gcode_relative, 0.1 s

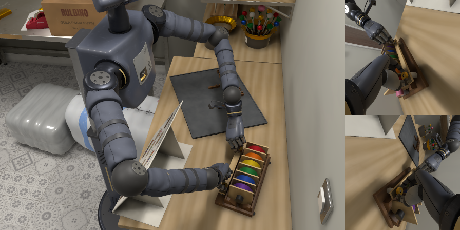R 479 -178 78, 43 13 -89, -29 96 -1, 10, tips 14 28 124, 15 62 124, 6 44 70, -10 40 62, -21 39 56. L 501 20 77, 44 -3 -90, 9 100 1, 8, tips 15 -31 124, 15 -64 125, 7 -44 69, -10 -40 62, -21 -40 56. Base. Camera 569 -931 1170, -25 67 -69, 95 31 -4

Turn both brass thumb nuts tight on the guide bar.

T1 G91 G1 X0.0 Y0.4 Z-0.4 A0.1 B0.5 C-4.8 S0.0
T1 M100 (middle) 0.0 0.2 -1.6
T1 M100 (ring) 0.1 -0.1 -1.4
T2 G91 G1 X0.5 Y-0.2 Z0.2 A-0.3 B0.1 C-4.4 S0.0
T2 M100 (middle) 0.0 0.0 -1.1
T2 M100 (ring) 0.1 0.3 -2.5
T2 M100 (little) 0.7 -1.2 -0.6
